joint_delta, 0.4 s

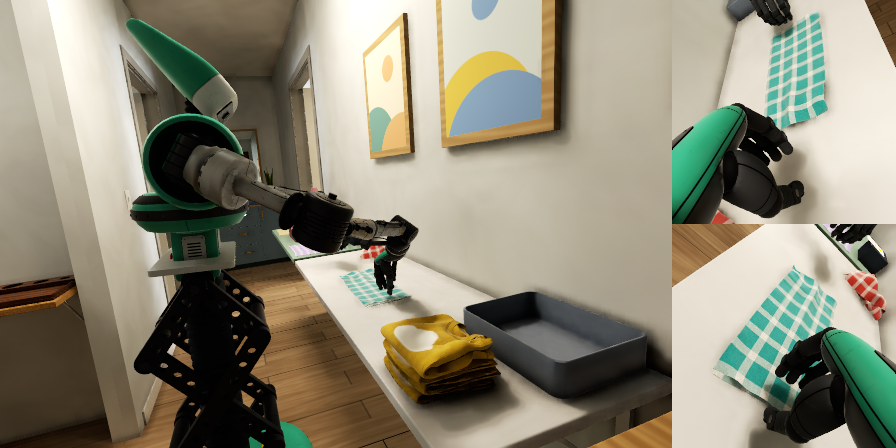R joints 60 36 -76 78 99 -57 -63, 485 -76 47, 1 1 -100, -1 100 1, 34, tips 15 22 124, 21 71 126, 4 72 126, -13 72 122, -27 74 109. L joints 55 73 -70 88 115 -56 -69, 454 336 97, -1 0 -100, -37 93 1, 30, tips 15 -24 124, 21 -69 125, 4 -70 125, -12 -70 121, -28 -71 110. Torso joints 328. Base. Camera 102 -948 408, 27 95 -16, 95 -29 -9

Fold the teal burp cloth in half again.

R482476504463505513471499t500500500i500499500m500500500l500500500 L500500500500500500500499t500500500i500500500m500500500l500500500 B500500500
